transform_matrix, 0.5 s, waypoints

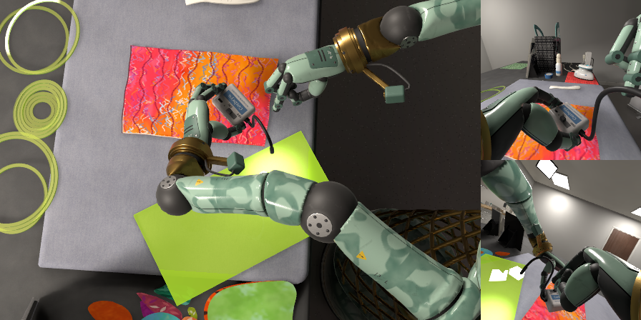R 463 143 1028, -3 59 -80, 60 65 46, 0, tips 18 37 68, 14 41 105, 5 37 62. L 521 187 955, -14 -70 -70, -97 25 -5, 56, tips 14 -9 104, 17 -80 107, 4 -76 105. Camera 332 351 1803, 14 -14 -98, -66 -75 2
right matrix: -0.802 0.597 -0.027 0.463 0.468 0.654 0.595 0.143 0.373 0.464 -0.804 1.028; gripper: 0.000; thumb: 0.018 0.037 0.068; index: 0.014 0.041 0.105; middle: 0.005 0.037 0.062
left matrix: -0.209 -0.968 -0.139 0.521 -0.671 0.246 -0.699 0.187 0.711 -0.053 -0.701 0.955; gripper: 0.056; thumb: 0.014 -0.009 0.104; index: 0.017 -0.080 0.107; middle: 0.004 -0.076 0.105

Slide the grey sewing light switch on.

right matrix: -0.802 0.597 -0.032 0.423 0.465 0.656 0.594 0.122 0.375 0.462 -0.804 1.064; index: 0.014 0.040 0.105; middle: 0.005 0.036 0.063
left matrix: 0.039 -0.993 0.107 0.579 -0.698 -0.104 -0.708 0.205 0.715 -0.047 -0.698 0.936; gripper: 0.041; thumb: 0.015 -0.035 0.099; index: 0.017 -0.066 0.108; middle: 0.004 -0.061 0.103
